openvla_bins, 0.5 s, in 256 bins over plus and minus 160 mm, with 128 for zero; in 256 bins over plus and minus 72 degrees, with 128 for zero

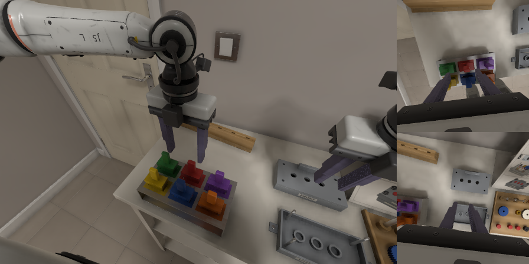R 286 104 346, 8 59 81, 92 27 -29, 34. L -33 51 413, 0 73 69, 92 27 -29, 74. Base. Camera 501, 0 -73 -69

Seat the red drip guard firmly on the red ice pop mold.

128 128 128 128 128 128 68 61 102 130 128 128 128 148 128 128 128
